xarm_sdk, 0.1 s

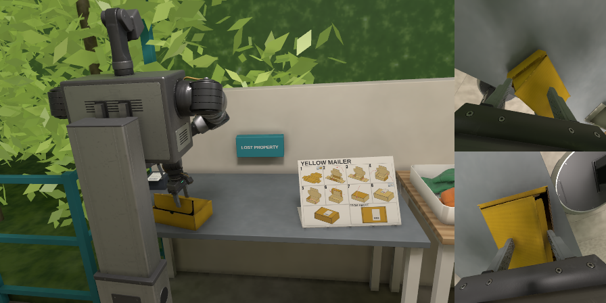R 375 0 903, 18 -4 -98, -96 21 -18, 65. L 433 157 980, 10 -21 -97, 47 -85 24, 70. Base. Camera -975 -597 1624, 91 25 -33, 24 -97 -8
right.set_servo_cartesian([374.6, 0.1, 903.4, -169.6, 0.2, -102.6])
right.set_gripper_position(505)
left.set_servo_cartesian([432.7, 157.1, 979.8, 166.4, 0.9, 29.0])
left.set_gripper_position(543)
base.move(0.0, 0.0, 0.0)

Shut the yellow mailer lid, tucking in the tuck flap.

right.set_servo_cartesian([368.6, 1.1, 892.0, -171.6, 0.4, -102.4])
right.set_gripper_position(479)
left.set_servo_cartesian([434.4, 181.8, 999.9, 169.1, 2.4, 45.9])
